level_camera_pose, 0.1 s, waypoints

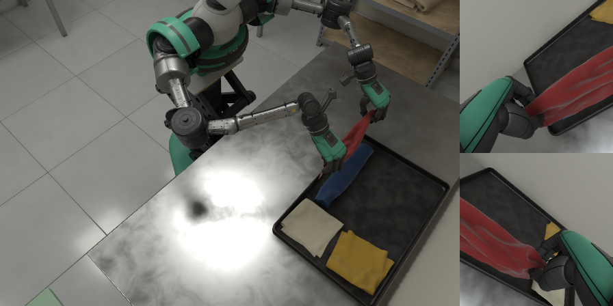R 298 898 591, 0 100 0, 74 0 -68, 2, tips 16 42 122, 20 59 125, 4 60 124, -12 55 121, -27 57 109. L 455 897 768, -1 100 -1, -73 0 68, 2, tips 16 -42 122, 21 -58 125, 4 -58 124, -12 -55 122, -28 -57 110. Base. Camera 1042, 0 82 57, 100 0 0
R575725398500600500574500432002t500500500i500500500m500500500r500500500l500500500 L614724442499600499427500568002t500500500i500500500m500500500r500500500l500500500 B500500500

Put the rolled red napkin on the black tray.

R574725398500600500574500432000t500504498i500496499m500498499 L614724442499600499427500569000t501495498i500504498r500499500l500499500 B505499500
